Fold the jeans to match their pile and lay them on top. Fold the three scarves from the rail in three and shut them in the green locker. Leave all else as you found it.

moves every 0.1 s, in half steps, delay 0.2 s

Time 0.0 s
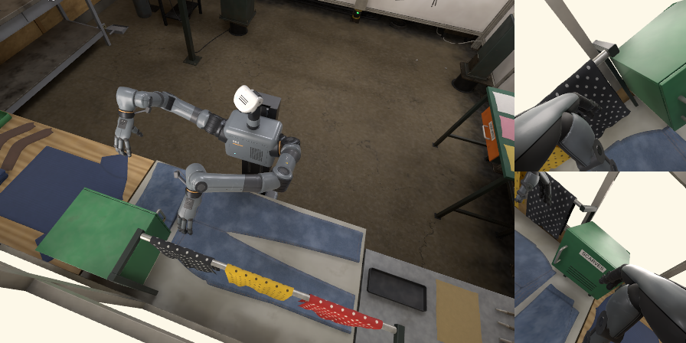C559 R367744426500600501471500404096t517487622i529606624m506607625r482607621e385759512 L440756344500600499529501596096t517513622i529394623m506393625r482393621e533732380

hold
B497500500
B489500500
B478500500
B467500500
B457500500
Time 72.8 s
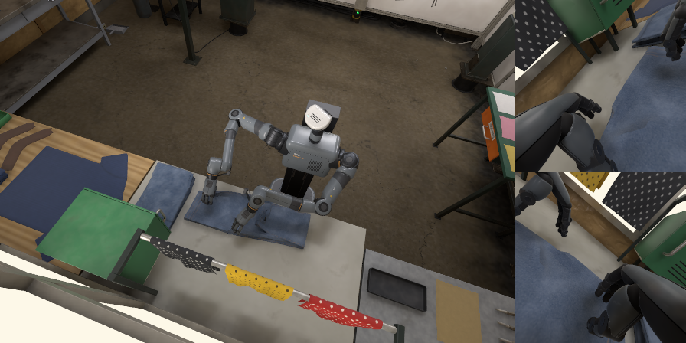C559 R447849406495598481476481405037t517520623i526573624m506574624r485573621e479802527 L493846370500600500568500573096t517513622i529394623m506393625r482392621e600815387

hold
hold
hold
hold
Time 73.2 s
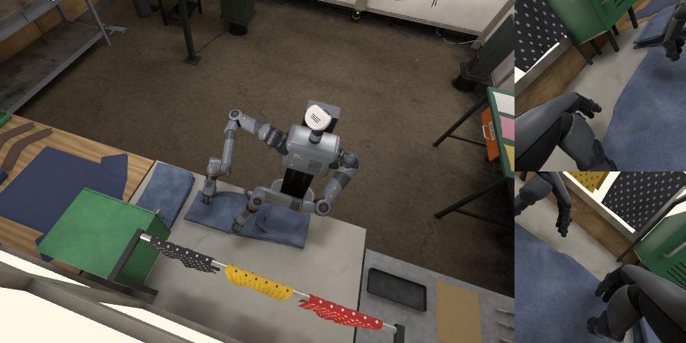C559 R447848406495598480476480405037t517520623i526573624m506574624r485573621e479802525 L493845371500600499568501573096t517513622i529394623m506393625r482392621e599815385

hold
hold
hold
hold
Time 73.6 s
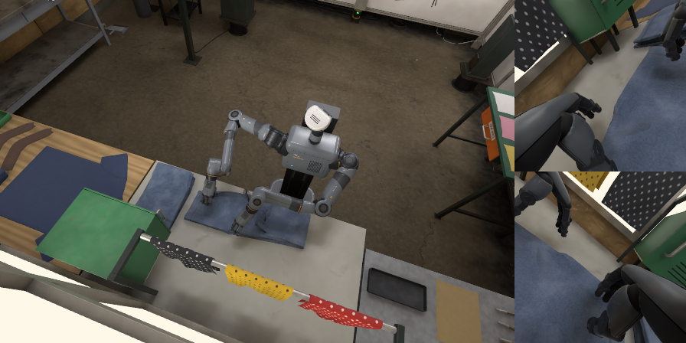C559 R447848406495598481476480405037t517520623i526573624m506574624r485573621e479802525 L492846370500600499568500573096t517513622i529394623m506393625r482392621e599815385

R494498498502494501500t500496500i500504500m500504500r500504500e496498494 L519494494
R491496497504486501500t500490500i501509500m500509500r499510500e491500489 L540486486
R485494495506478500500t500485500i501514500m500514500r499514500e483496480 L562478478
R482492492508474501500t500485500i501514500m500514500r499515500e478490472 L578474473
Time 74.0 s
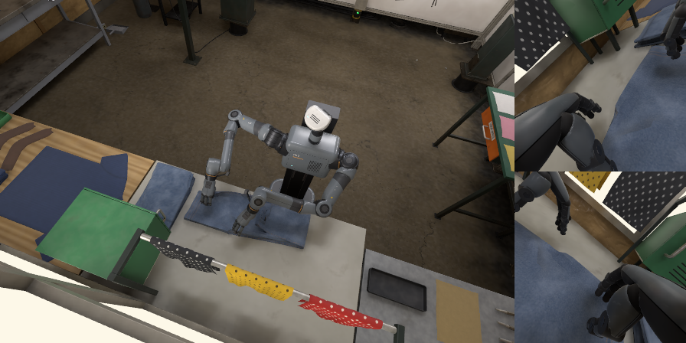C559 R446848405495598481480481404040t517519623i526575624m506576625r485575621e478802524 L495845370500600499568501573096t517513622i529394623m506393625r482392621e600816384

R480492491508470501500e476486469 L584472469e576498466
R479494493508470501500e475484467 L586474469e580494469
R481496494508470501500 L586474469
R482496492508470501500 L587478472503500499500
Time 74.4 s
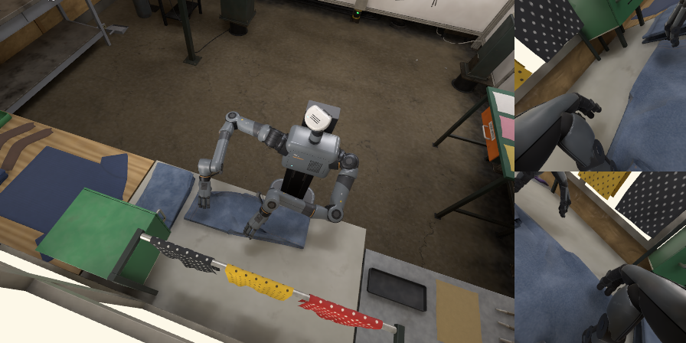C559 R442847404498599486500486401071t517503624i528590624m506590625r483591621e474800519 L512839363499600499568501573096t517513622i529394623m506393625r482392621e615817377

R484498492508470501500 L587480472
R484498492508470503500 L586482469
R485498493508470503500 L586484469
R487500494508470501500 L587488472
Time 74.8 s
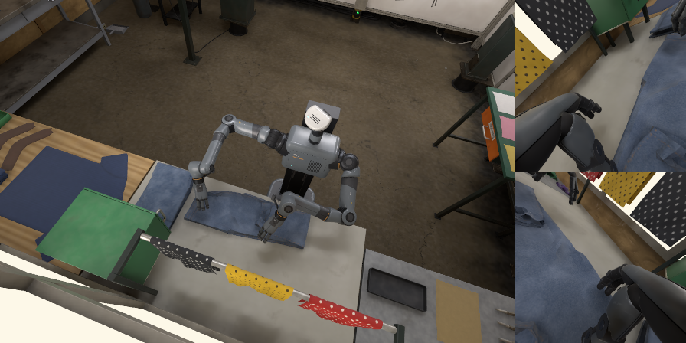C559 R438846403500600493523493403072t517502623i528591624m506591625r483592621e469797510 L531835357499600500568501573096t517513622i529394623m506393625r482392621e632819374

R487500494508472501500e481480454 L587492472e580496507
R487500494508472501500 L587496472
R489500496504472501500 L587498472
R489502496500472500500 L587500472
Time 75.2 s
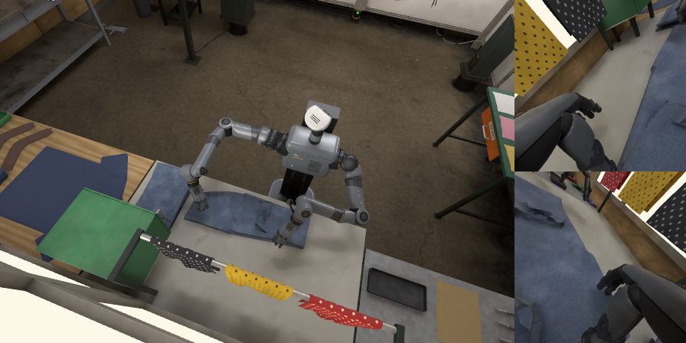C559 R435846402501600498542498409072t517502623i528591624m506591625r483592621e465794501 L548832352499600500568501573096t517513622i529394623m506393625r482392621e649819375

R489504496500472500500 L587500474
R491506495500472500500 L587500474
R491508495500472500500 L587502472
R491508495500472500500 L589504472
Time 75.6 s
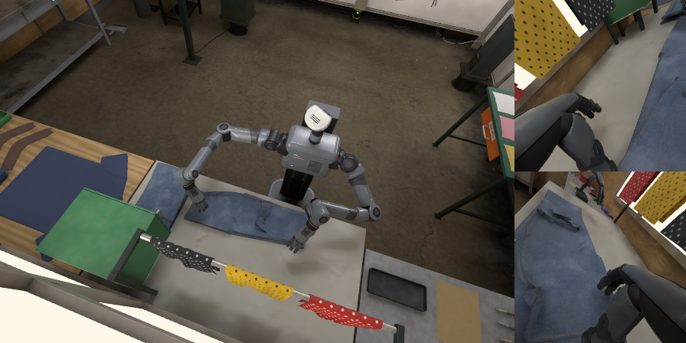C559 R432846401501600500563499422072t517502623i528591624m506591625r483592621e462797492 L570832345500600500568500573096t517513622i529394623m506393625r482392621e667819381

R493510496500472500500 L589504472
R492512497500472500500 L589504472
R492512497500472500500e495504456 L587506472
R493512496500472500500 L587508472
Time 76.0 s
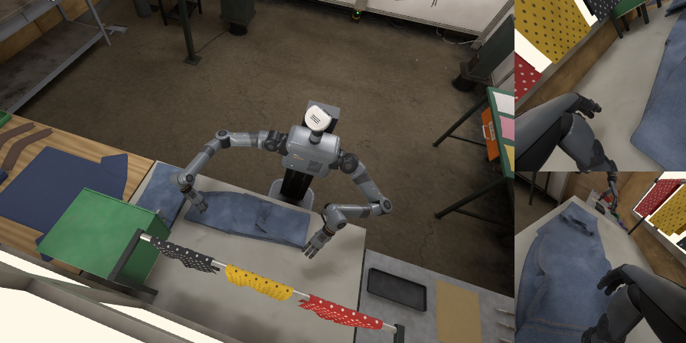C559 R430848400501600499578499437072t517502623i528591624m506591625r483592621e461802483 L589833339500600500568500573096t517513622i529394623m506393625r482392621e683817390

R493514496500472500500 L589510472502498501500
R495516496500472500500 L588512474
R496514499500476500500 L577512477
R496512499500480500500 L564510479
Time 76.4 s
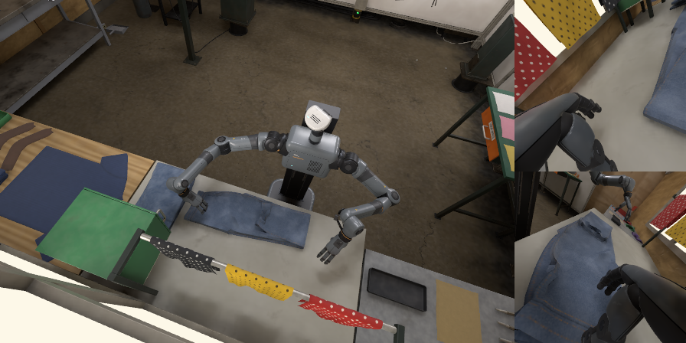C559 R428851399502600499590498456072t517502623i528591624m506591625r483592621e461804474 L609835333500600500568500573096t517513622i529394623m506393625r482392621e695813401

R496508499500484500500 L549508485
R498506499500490500500 L535506490
R500504500500496500500 L518504496
R500502500500498500500
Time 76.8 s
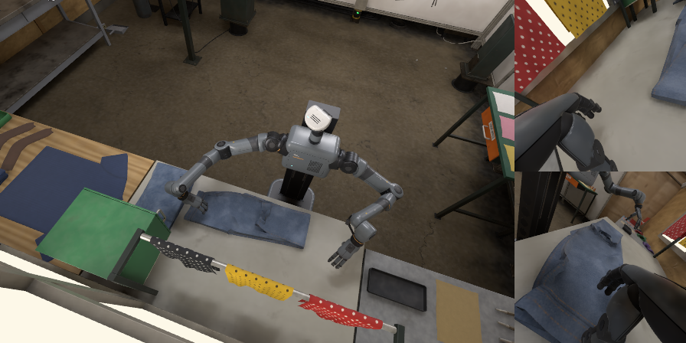C559 R427854399502600499595498469072t517502623i528591624m506591625r483592621e462805466 L621837329500600500568500573096t517513622i529394623m506393625r482392621e700811408

L500500500
hold
R502502501
R503512503
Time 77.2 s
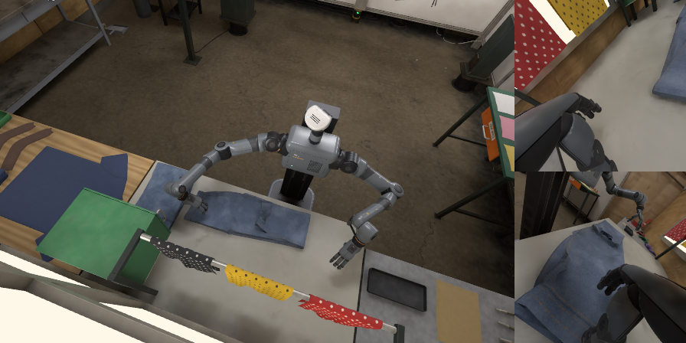C559 R427854399502600499596498471072t517502623i528591624m506591625r483592621e462806465 L623837329500600500568500573096t517513622i529394623m506393625r482392621e701811409

R503524505501502503500
R503530503
R503526503
R503518503
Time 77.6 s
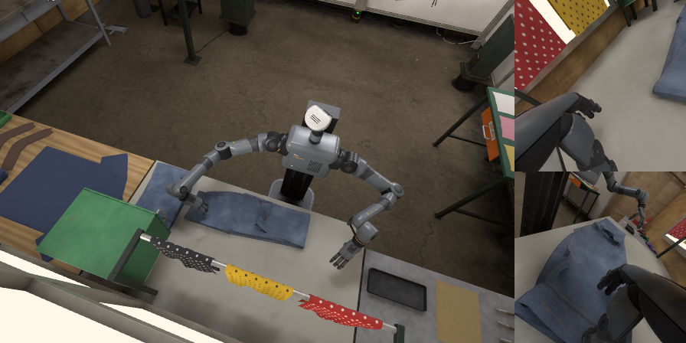C559 R428858400501600500595499470072t517502623i528591624m506591625r483592621e462807466 L623837329500600500568500573096t517513622i529394623m506393625r482392621e701811409

R501510503
R500506500
R500506500
R500506500
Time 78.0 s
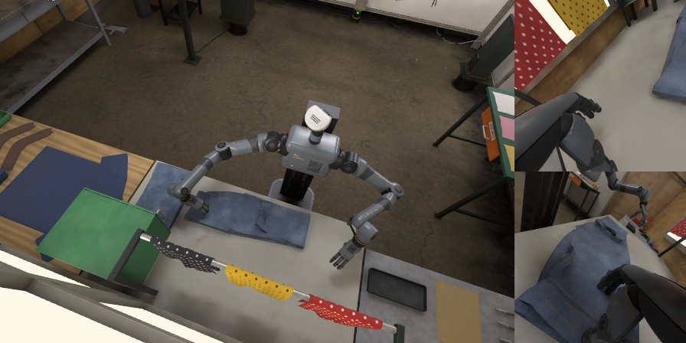C559 R428861400501600500595499470072t517502623i528591624m506591625r483592621e463808467 L623837329500600500568500573096t517513622i529394623m506393625r482392621e701811409

R500506500
hold
R500508500
Ri500501500m500501500
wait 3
Rt500504500i500498500m500499500r500495500
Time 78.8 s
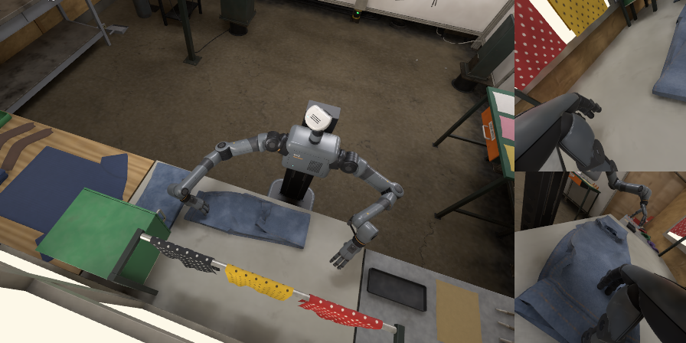C559 R428862400501600500595499470073t517502623i528591624m506591624r483592621e463809467 L623837329500600500568500573096t517513622i529394623m506393625r482392621e701811409

Rt500509500i500495500m500498500r501493500
Rt501514500i499492500m500496500
R500508500m500495500r500496500
R502508501t501516500i499491500m500493500r500496500
Rt500510500m500493500r500495500
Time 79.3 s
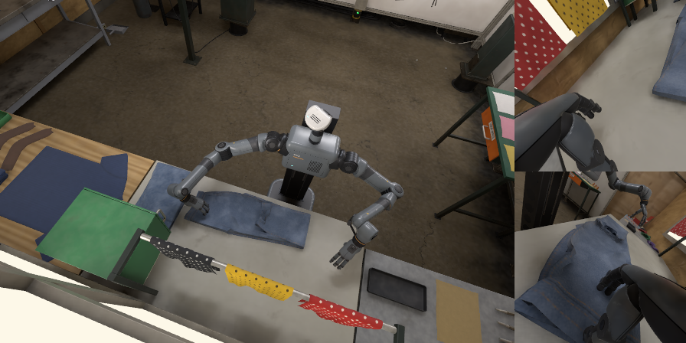C559 R428862400501600500595499470063t517509623i527586624m506590624r484585621e463809467 L623837329500600500568500573096t517513622i529394623m506393625r482392621e701811409

R504510499m500494500r500494500
R504508499t500504500i500496500m500495500r501494500
R504508499t501502500
R504508499t501499500i500500501r500500499
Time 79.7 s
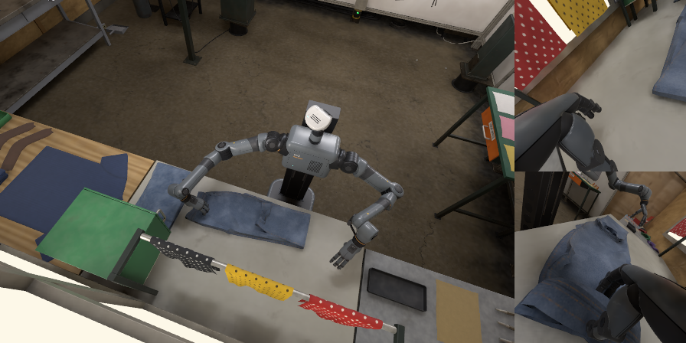C559 R429862400501600500595499470049t516516623i527580624m506584624r484580621e463809467 L624837329500600500568500573096t517513622i529394623m506393625r482392621e701811409

R504508499i500499500m500500501r500501500
R504508499t500498500i500501500m500497500r500502500
R504508499t500502500i500499500m500495500r500499500
R505508497t501509500i500495500m500498500r500495500
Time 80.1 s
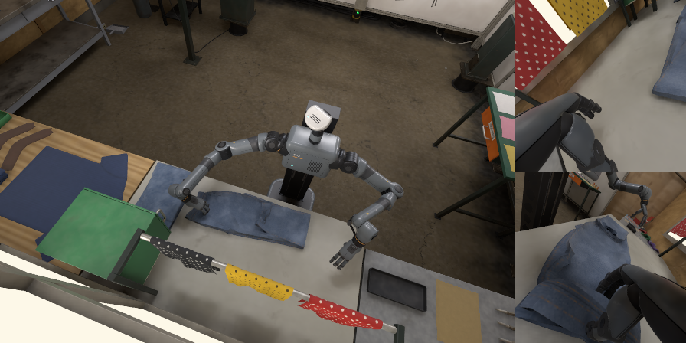C559 R430862400501600500595499470049t516514623i526578625m506582625r485578621e463809468 L623837329500600500568500573096t517513622i529394623m506393625r482392621e701811409

R505508497t502522496i499489498m500496499
R504508499t503536491i499482496m500492498r500496500
R504508499t504539486i498478494m500488497r500496500
R504506499500500500500t503526490m500489498r501494500
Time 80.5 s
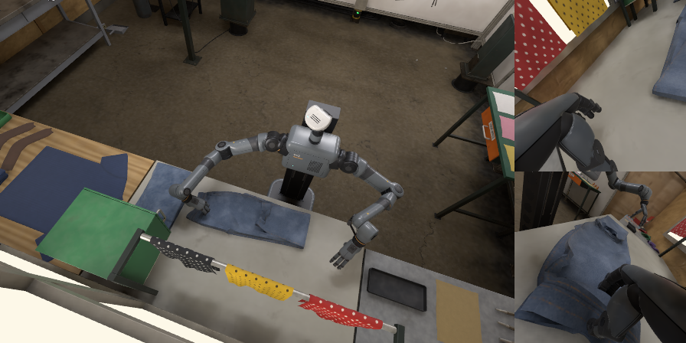C559 R431862399501600500595499470034t517524622i526572624m506577624r485574621e463809468 L623837329500600500568500573096t517513622i529394623m506393625r482392621e701811409

R503506499t502514495i499484496m500491499r501492500
R503506499t501507498i499487497m500494500
R503506499r501494500
R503508499t501507499i499489498m500495500r501494500
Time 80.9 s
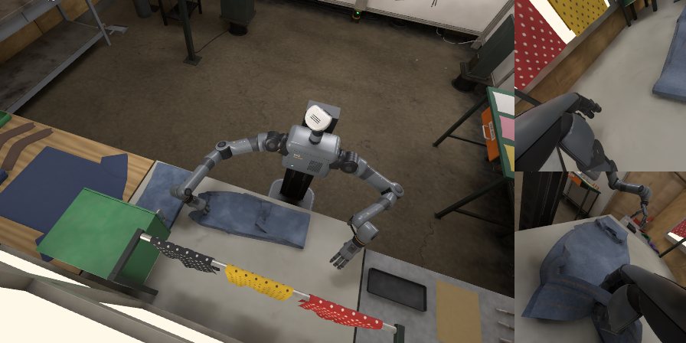C559 R432862399501600500595499470009t518542618i525566623m506570623r485570621e463809469 L624837329500600500568500573096t517513622i529394623m506393625r482392621e701811409

Rt501509498i499489498
R503508499
R503510499t503519492i499484495m500493498r500496499
R503510499t503518492i499485495r500496499
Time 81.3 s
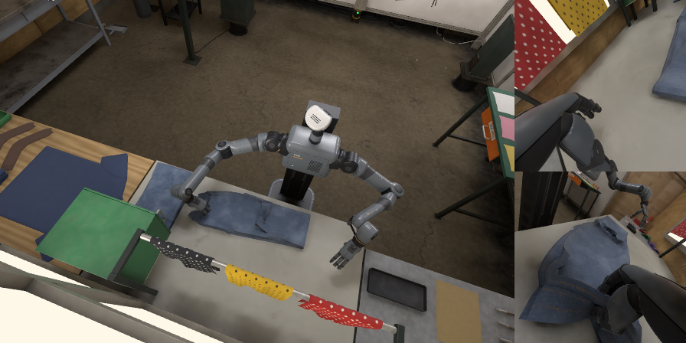C559 R433862399501600500596499470010t517538621i525563624m506566624r486564622e463809469 L624837329500600500568500573096t517513622i529394623m506393625r482392621e701811409

R503508499t504527487i498481492m500491497r500496499
R504508499t504528486i498480492m500491497
R504508499t504529485i498479492m500491497r500496499
R504508499t504529485m500491497
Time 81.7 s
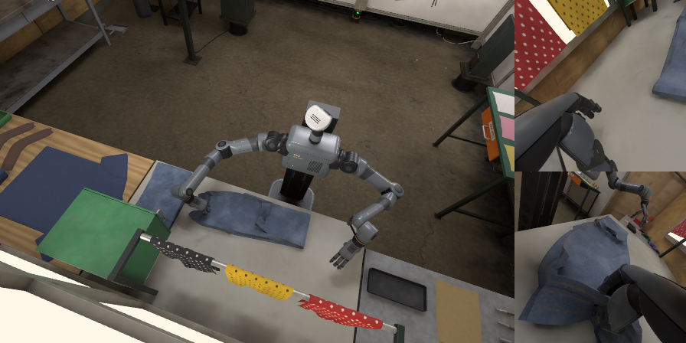C559 R433862398501600500595499470008t517538621i525561624m506564623r486562622e463810470 L623837329500600500568500573096t517513622i529394623m506393625r482392621e701811409

R505508497t505530484i498478491m500490496
R505508497r500496500
R505508497t505531484m500490496
R504508499
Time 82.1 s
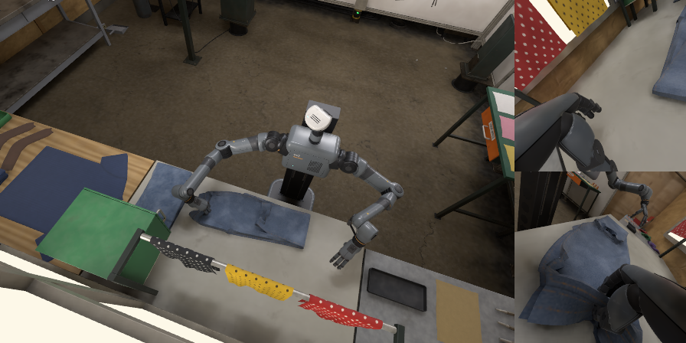C559 R434862398501600500595499470007t517539621i525561624m506563623r486560621e463810471 L623837329500600500568500573096t517513622i529394623m506393625r482392621e701811409

R504508499i498478490
hold
Ri498477490
hold
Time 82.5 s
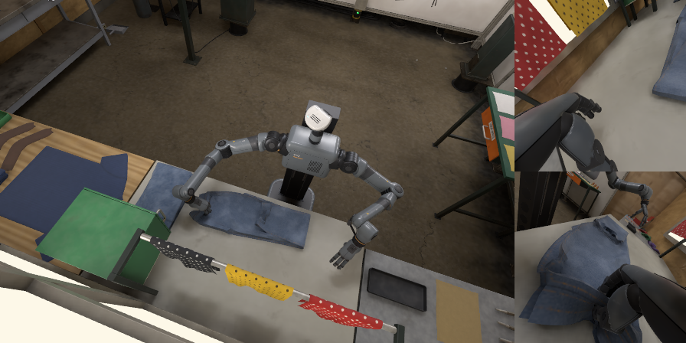C559 R435862398500600500595499470007t517539621i525561624m506563623r486559622e463810471 L623837329500600500568500573096t517513622i529394623m506393625r482392621e701811409

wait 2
R503494499
R504478499
R507456498m500490496r500498499
R512440496
R518434496t505532483m500489496r500498499
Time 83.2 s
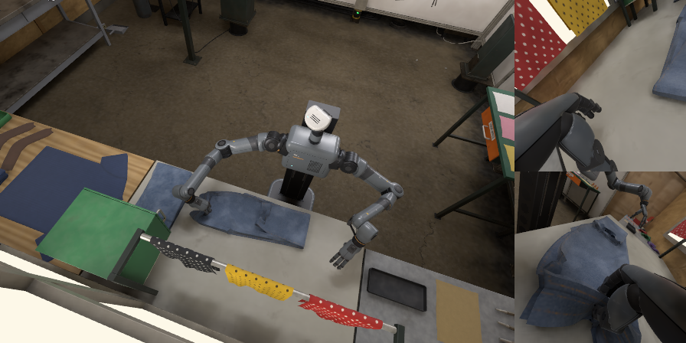C559 R435860398501600500595499470007t518539621i525561624m506563623r486559622e462809471 L623837329500600500568500573096t517513622i529394623m506393625r482392621e701811409

R523436493
R526440492i498476490
R531440489r500498500
R537442489
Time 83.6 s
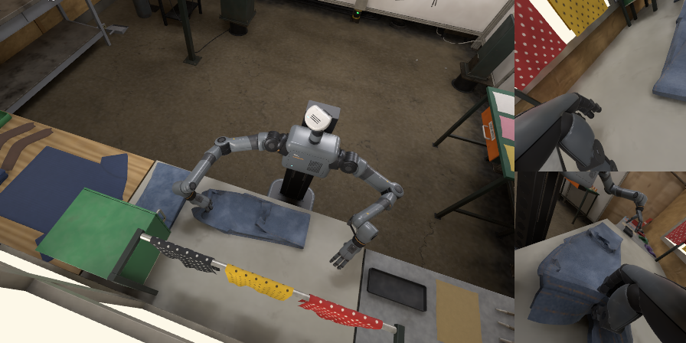C559 R439847397500600500595500470006t518539621i525561624m506563624r486558621e461804474 L623837329500600500568500573096t517513622i529394623m506393625r482392621e701811409

R540444488m500489496r500497500e497476508
R540448486t505533483i498475490
R542450487500500500500
R545452485499500502500t505533482i498475489m500488495r500498499
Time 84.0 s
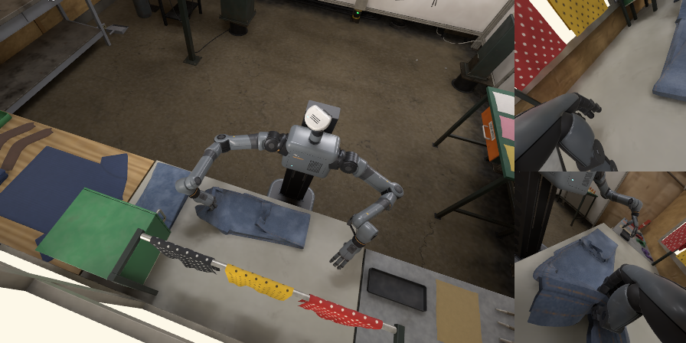C559 R446836394500600500595500470006t518539621i525561625m506563624r486558622e461800475 L623837329500600500568500573096t517513622i529394623m506393625r482392621e701810409

R547452486t505534482i498474489r500497499
R549452485501498503500t505535481i498474488m500487495
R552454483501498503500
R554458484501500503500
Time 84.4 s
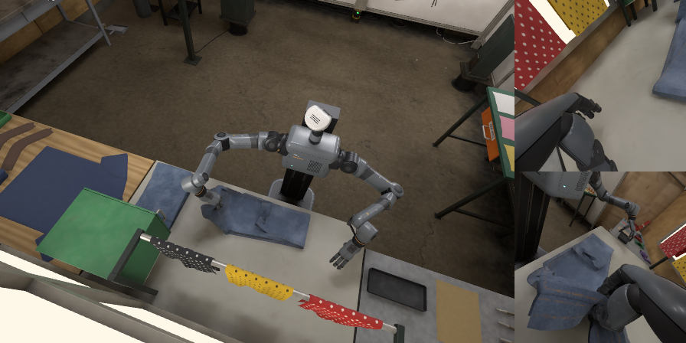C559 R456825391499600500595501470006t517538622i525560625m506562624r487557622e460796475 L623837329500600500568500573096t517513622i529394623m506393625r482392621e701810409

R556462483r500498499
R556468483499500502500i498474488
R558476483501500504500
R561484482502500507500
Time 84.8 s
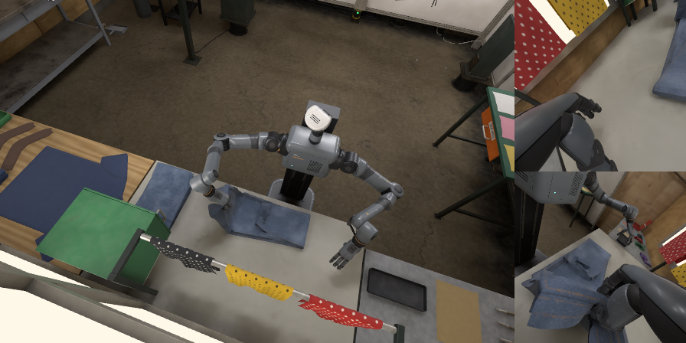C559 R469815387497600502596503471006t517538622i525560625m506561625r487555622e460795472 L623837329500600500568500573096t517513622i529394623m506393625r482392621e701810409

R561488480502500507500e501494477
R563490481502500507500r500498500
R565490481501498509500
R568492480501498509500
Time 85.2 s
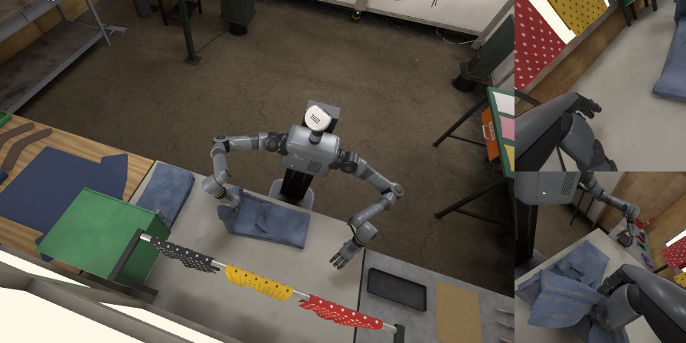C559 R480811384493600503595508471006t517538622i525560625m506561625r487555621e460794467 L623837329500600500568500573096t517513622i529394623m506393625r482392621e701810409

R568494480501500509500
R566494480501500509500
R566496480501500509500
R565500481503500509500t505536480
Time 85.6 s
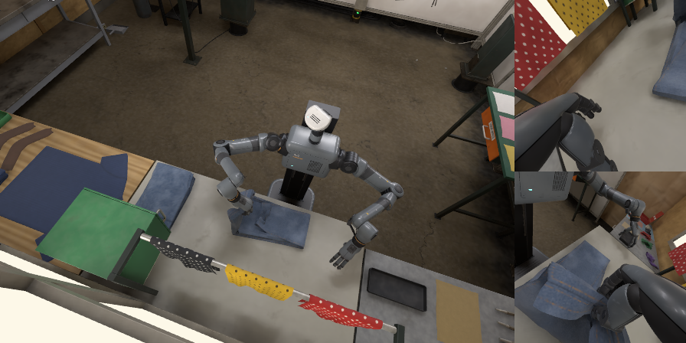C559 R494810380486599505595515471006t517538622i525560625m506561625r487554622e462794459 L623837329500600500568500573096t517513622i529394623m506393625r482392621e701810409

R565504481503500509500
R563510481501500509500
R563516481501500509500
R563520483503500509500i498474488
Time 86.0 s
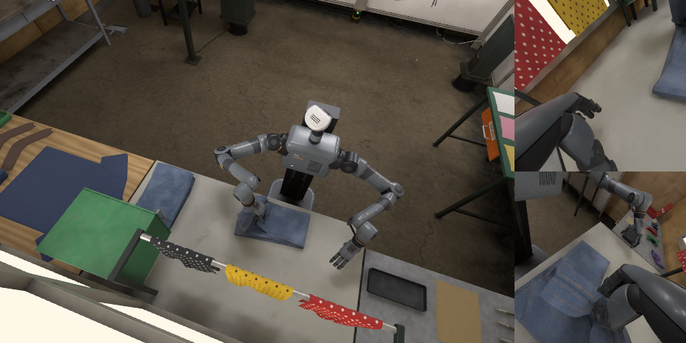C559 R510810375478597507593523471006t517538622i525560625m506561624r487554622e465795448 L623837329500600500568500573096t517513622i529394623m506393625r482392621e701810409

R563524483503500509500
R563528483503498509500
R561530482503498509500
R558532483501500511500
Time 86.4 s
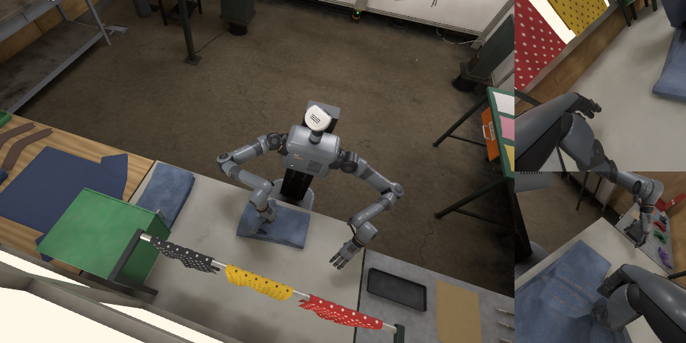C559 R524814371471595510591531472006t517538622i525560625m506561624r487554622e470796437 L623837329500600500568500573096t517513622i529394623m506393625r482392621e701810409

R556532485501500511500m500488495
R556532485503500509500
R553534486503500511500t505537480
R551536485503500511500
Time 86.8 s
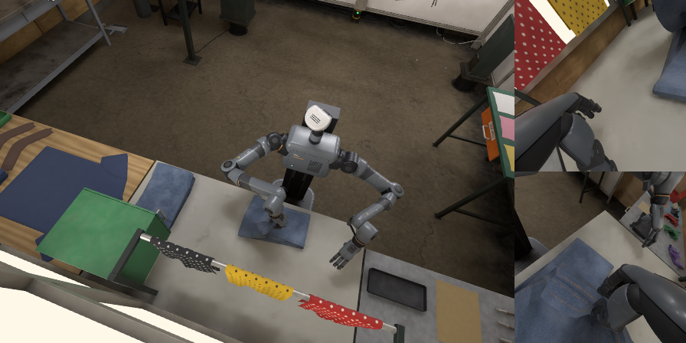C559 R536822367463592511588538473006t517538622i525560625m506561624r487554622e477798427 L623837329500600500568500573096t517513622i529394623m506393625r482392621e701810409

R551540485504500512500
R549544487504498512500i498474488r500498499
R546546488503498511500
R542542488501500511500
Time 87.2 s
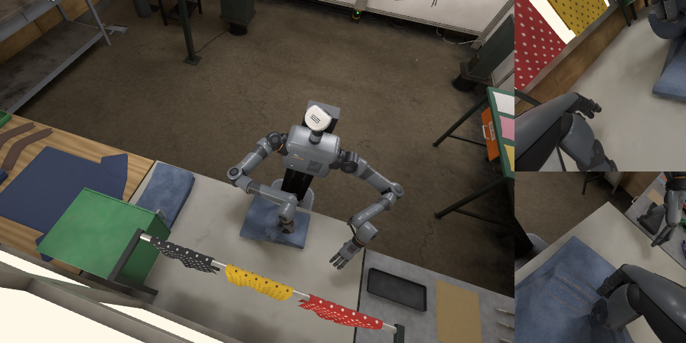C559 R547830363455588515584547474006t517537623i525559625m506560624r487554622e485799418 L623837329500600500568500573096t517513622i529394623m506393625r482392621e701810409

R534538492501500509500m500488495
R525528494502500507500
R516520495501500504500
R509510499
